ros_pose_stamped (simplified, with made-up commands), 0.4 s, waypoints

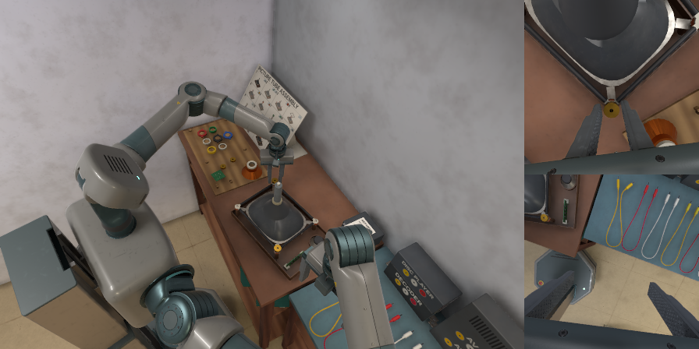R 348 -400 379, 0 0 -100, 0 -100 0, 128. L 657 124 89, 0 0 -100, -81 59 0, 34. Base. Camera 54 -508 1144, 42 50 -76, 78 -63 2
right_pose: {position: {x: 0.3478, y: -0.4002, z: 0.3789}, orientation: {x: -1.000, y: 0.001, z: 0.001, w: 0.000}}
right_gripper: {position: 0.1280}
left_pose: {position: {x: 0.6574, y: 0.1236, z: 0.0893}, orientation: {x: 0.453, y: -0.892, z: -0.002, w: 0.002}}
left_gripper: {position: 0.0336}
base: {forward: 0.0000, left: 0.0000, turn_left: 0.000}

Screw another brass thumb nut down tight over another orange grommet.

right_pose: {position: {x: 0.3478, y: -0.4002, z: 0.3788}, orientation: {x: -1.000, y: 0.001, z: 0.001, w: 0.000}}
left_pose: {position: {x: 0.6574, y: 0.1235, z: 0.0895}, orientation: {x: 0.830, y: -0.558, z: 0.000, w: 0.000}}
base: {forward: 0.0001, left: -0.0002, turn_left: 0.000}
